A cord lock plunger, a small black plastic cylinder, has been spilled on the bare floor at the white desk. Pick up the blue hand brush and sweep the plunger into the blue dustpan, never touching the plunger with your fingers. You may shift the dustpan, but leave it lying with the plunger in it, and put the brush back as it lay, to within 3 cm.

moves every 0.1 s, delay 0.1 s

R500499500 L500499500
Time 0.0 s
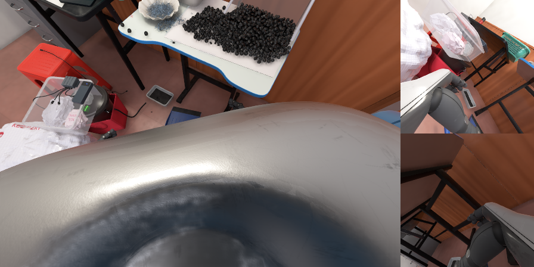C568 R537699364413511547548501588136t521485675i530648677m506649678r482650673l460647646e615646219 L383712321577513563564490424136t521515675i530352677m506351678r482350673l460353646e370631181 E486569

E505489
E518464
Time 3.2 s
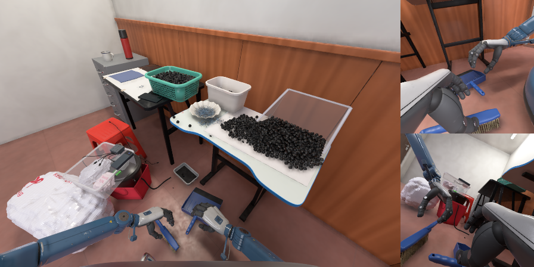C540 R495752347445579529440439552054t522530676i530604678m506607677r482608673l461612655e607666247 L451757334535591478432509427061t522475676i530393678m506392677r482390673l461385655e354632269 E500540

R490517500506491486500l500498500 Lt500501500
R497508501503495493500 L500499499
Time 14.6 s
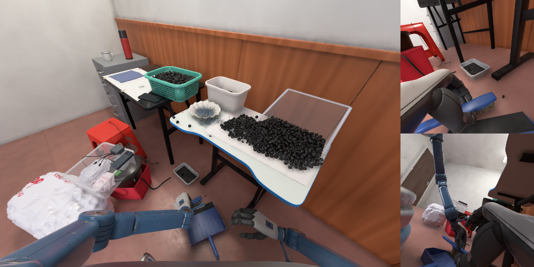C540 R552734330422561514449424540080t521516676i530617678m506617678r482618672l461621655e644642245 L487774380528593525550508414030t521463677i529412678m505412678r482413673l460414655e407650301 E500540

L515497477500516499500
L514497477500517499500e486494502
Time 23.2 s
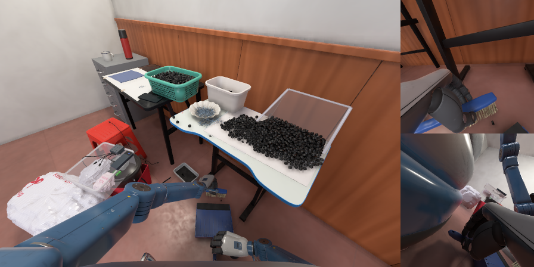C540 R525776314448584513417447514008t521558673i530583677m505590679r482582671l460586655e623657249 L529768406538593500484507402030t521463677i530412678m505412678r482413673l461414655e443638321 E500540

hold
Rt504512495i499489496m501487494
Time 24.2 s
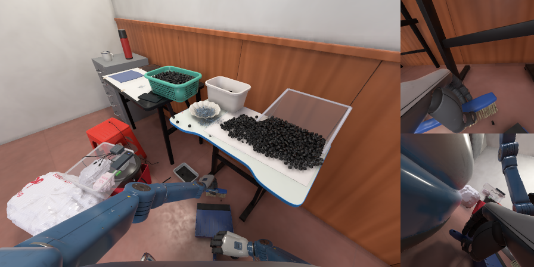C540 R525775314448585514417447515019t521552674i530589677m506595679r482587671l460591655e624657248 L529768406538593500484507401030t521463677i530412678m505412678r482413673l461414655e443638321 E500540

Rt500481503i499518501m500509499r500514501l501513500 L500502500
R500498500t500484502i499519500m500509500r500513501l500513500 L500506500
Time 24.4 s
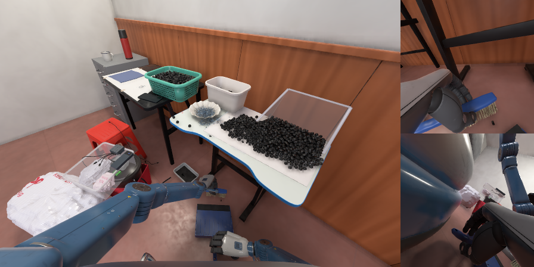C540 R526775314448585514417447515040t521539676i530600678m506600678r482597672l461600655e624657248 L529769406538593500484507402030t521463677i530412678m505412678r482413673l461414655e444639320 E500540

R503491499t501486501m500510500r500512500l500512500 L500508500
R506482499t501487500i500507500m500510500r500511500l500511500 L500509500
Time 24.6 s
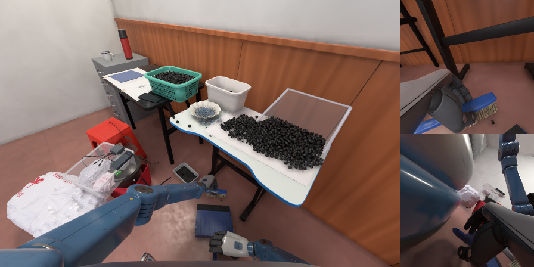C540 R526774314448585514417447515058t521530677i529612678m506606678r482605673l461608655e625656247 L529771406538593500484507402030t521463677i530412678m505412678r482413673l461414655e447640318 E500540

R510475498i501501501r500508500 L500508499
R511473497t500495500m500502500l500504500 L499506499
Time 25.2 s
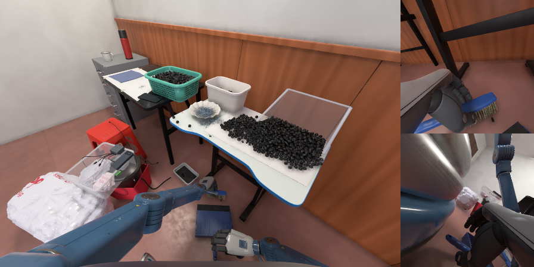C540 R530764313449585514417447515070t521521677i530612678m506612678r482613673l461616656e634650246 L529775406537593500484507402030t521463677i530412678m505412678r482413673l460415655e453643314 E500540

hold
hold
hold
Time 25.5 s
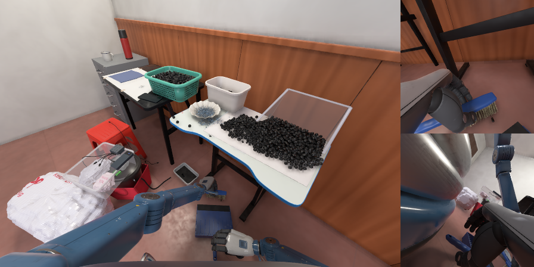C540 R530764313448585514417447515070t521521677i530612678m506612678r482613673l461616656e634650246 L529775406537593500484507402030t521463677i530412678m505412678r482413673l460415655e453643314 E500540

R501500500
L501498499
hold
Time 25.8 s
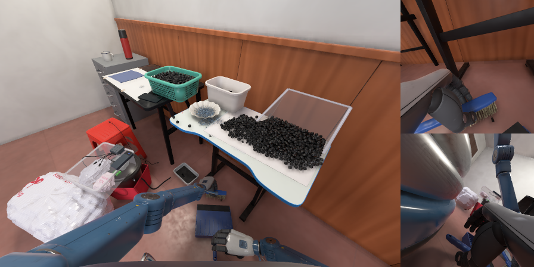C540 R530765313448585514417447515070t521521677i530612678m506612678r482613673l461616656e634650246 L529775406537593500484507402030t521463677i530412678m505412678r482413673l460415655e453643314 E500540

hold
Ll501502500
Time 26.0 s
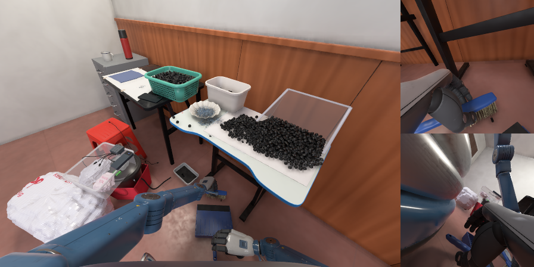C540 R530765313448585514417447515070t521521677i530612678m506612678r482613673l461616656e634650246 L529775406537593500484507402030t521463677i530412678m505412678r482413673l460415655e454643314 E500540

R503494501t500497500i500503500m500503500r500503500l500503500 L499497497
R509486503t500495500i500505500m500505500r500505500l500505500 L499497491
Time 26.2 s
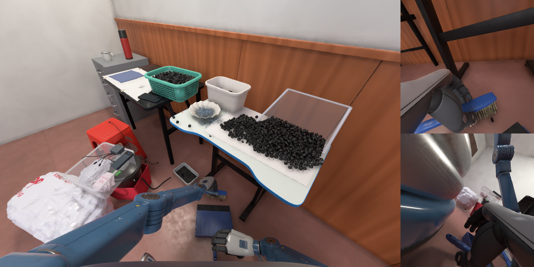C540 R530764313448585514417447515071t521520677i530613678m506612678r482614673l461617656e635650246 L529775405538593500484507401030t521463677i530412678m505412678r482413673l460414655e452643314 E500540

R518475506501500500500 L498498485
R527466508 L497499479500501499500e474502502
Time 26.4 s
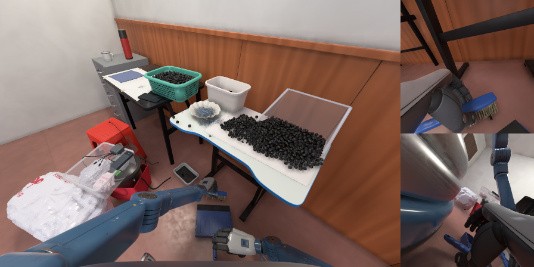C540 R534759314449585514417447515078t521517677i530617678m506616678r482617673l461621655e639646245 L529775402537593501484507401030t521463677i530412678m505412678r482413673l460414655e447644315 E500540

R535464510503502502500e526479487 L497498476
R539468511505505506500e518485477 L497498476500502500500
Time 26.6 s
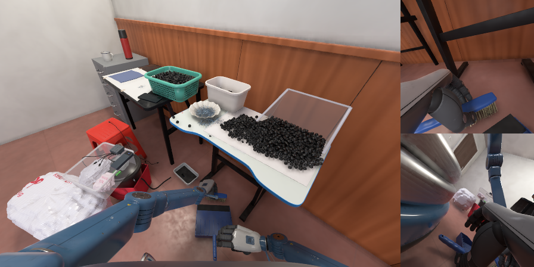C540 R541751317448584516417446515079t521516677i530617678m506617678r482618673l461621655e646641243 L528774397538593501484507402030t521463677i530412678m505412678r482413673l460414655e440644315 E500540

R542473511507507509500 L498498476499503500500
R545475513509509509500 L498498477499503500500
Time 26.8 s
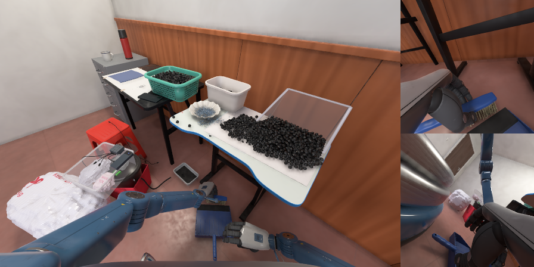C540 R550745320444580523421440516079t521516677i530617678m506617678r482618673l461621655e648638238 L528774392537593500482507402030t521463677i530412678m505412678r482413673l460414655e435644315 E500540

R545477512509509509500 L497498477
R544477512509509509500 L497497476500502499500
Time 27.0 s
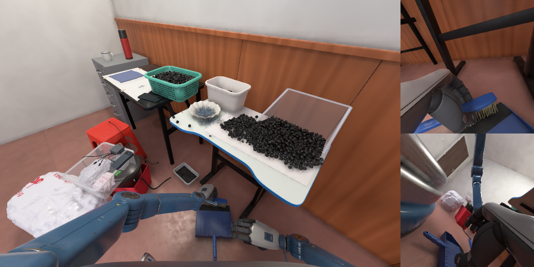C540 R559739323441574532426434517079t521516677i530617678m506617678r482618673l461621655e650636232 L527774388537593500481507402030t521463677i530412678m505412678r482413673l460414655e431644315 E500540

R539480512509508508500 L496497477500502499500
R530485509507506506500 L497497477499502499500e485499498
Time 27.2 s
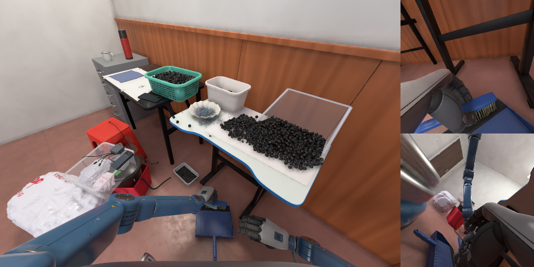C540 R568734326439568540432429517079t521516677i530617678m506617678r482618673l461621655e650636229 L526773383538593500480508402030t521463677i530412678m505412678r482413673l460414655e426645313 E500540

R518491506504504504500 L497498476499502500500e487499499
R508495503502502502500 L496499476e487501497
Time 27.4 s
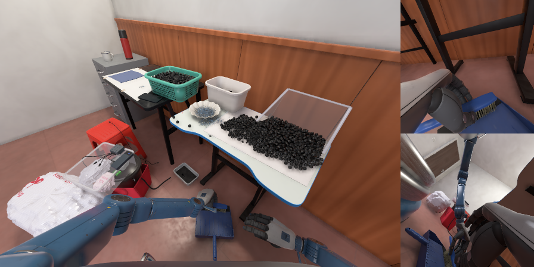C540 R572732328438565544435426516079t521516677i530617678m506617678r482618673l461621655e650636227 L526773378538593499479508403030t521463676i530412678m505412678r482413673l460414655e423645313 E500540

L497501476e488503495
L497501478e490503495
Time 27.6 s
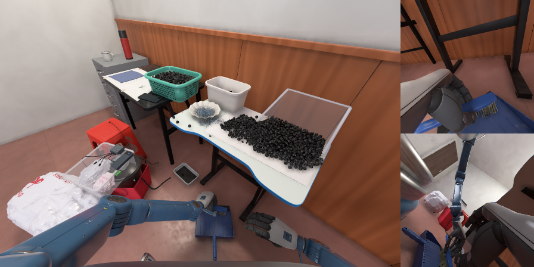C540 R573732328438564545435426516079t521516677i530617678m506617678r482618673l461621655e650636227 L525773373537593499479508403030t521463677i530412678m505412678r482413673l460414655e419645312 E500540

R500500499 L497500482
L498499486
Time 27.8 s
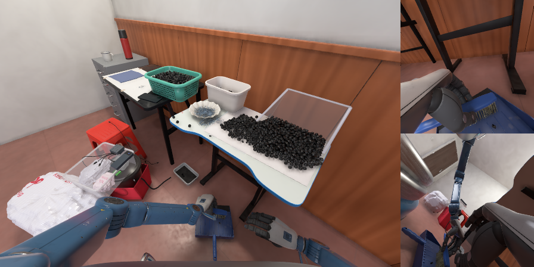C540 R573732328438564545435426516079t521516677i530617678m506617678r482618673l461621655e650636227 L525773369537593499478508403030t521463677i530412678m505412678r482413673l460414655e417646310 E500540

L498496491
L500490495499501499500
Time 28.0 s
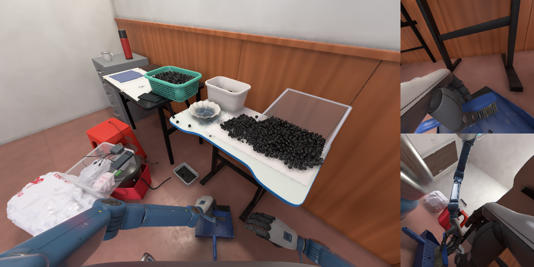C540 R573732328438564545435426516079t521516677i530617678m506617678r482618673l461621655e650636227 L524773366538593499478507403030t521463677i530412678m505412678r482413673l460414655e416646310 E500540

L500480500
L500469501e486481517
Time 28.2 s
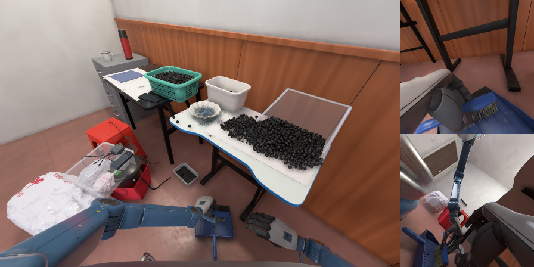C540 R573732328438564545435426516079t521516677i530617678m506617678r482618673l461621655e650636227 L524769366538592498478507403030t521463677i530412678m505412678r482413673l460414655e413644311 E500540

L499470500e487481517
L500483500
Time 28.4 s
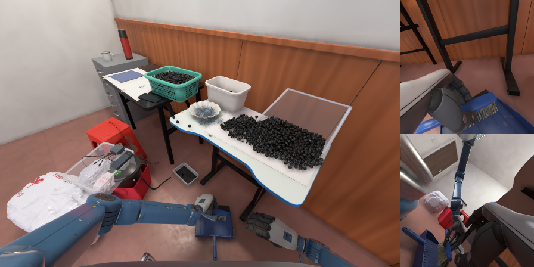C540 R573732328438564545435426516079t521516677i530617678m506617678r482618673l461621655e650636227 L524763367538592499478507403030t521463677i530412678m505412678r482413673l460414655e410640314 E500540

L500496499
hold
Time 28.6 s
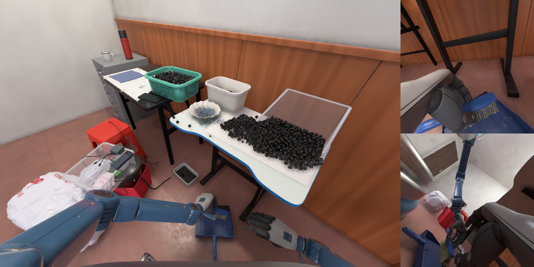C540 R573732328438564545435426516079t521516677i530617678m506617678r482618673l461621655e650636227 L524762366538592498478507403030t521463677i530412678m505412678r482413673l460414655e410640315 E500540

hold
hold
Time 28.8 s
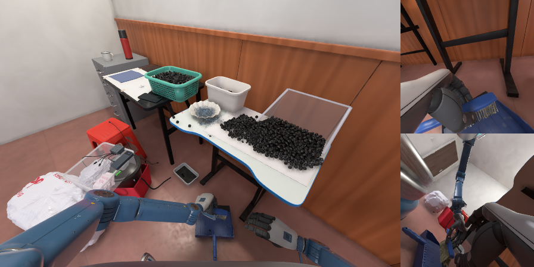C540 R573732328438564545435426516079t521516677i530617678m506617678r482618673l461621655e650636227 L524762366538592498478507403030t521463677i530412678m505412678r482413673l460414655e410640315 E500540

hold
L499498501
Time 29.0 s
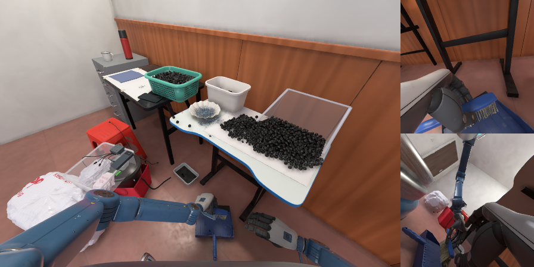C540 R573732328438564545435426516079t521516677i530617678m506617678r482618673l461621655e650636227 L524762366538592498478507403030t521463677i530412678m505412678r482413673l460414655e410640315 E500540

L499498502
hold
